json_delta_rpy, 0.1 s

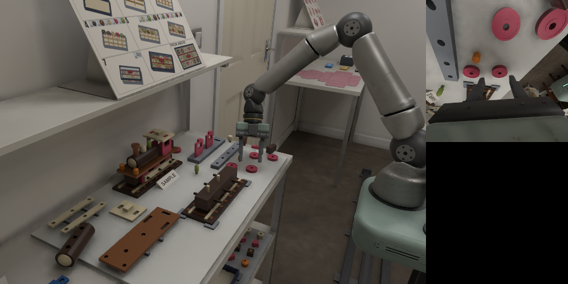R 501 67 52, -19 45 -88, -92 -39 0, 54. Base. Camera 167 1047 591, 40 -81 -43, -89 -46 4

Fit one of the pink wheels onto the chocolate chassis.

{"arm": {"position": {"x": -1.7, "y": -0.2, "z": -0.3}, "rotation": {"roll": 2.2, "pitch": 1.0, "yaw": 1.7}}}
